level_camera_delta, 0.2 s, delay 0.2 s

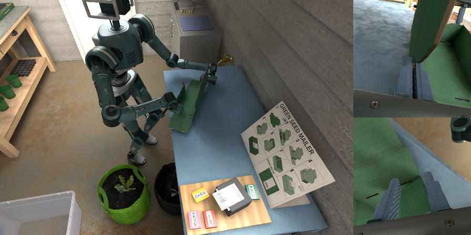R -17 925 846, 10 90 42, -88 -11 46, 35. L 186 918 1038, -35 18 -92, -94 -1 35, 3. Base. Camera 975, 0 76 65, 100 0 0

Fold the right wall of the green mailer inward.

R525481454540559539477 L501510502502500500498 B500500500
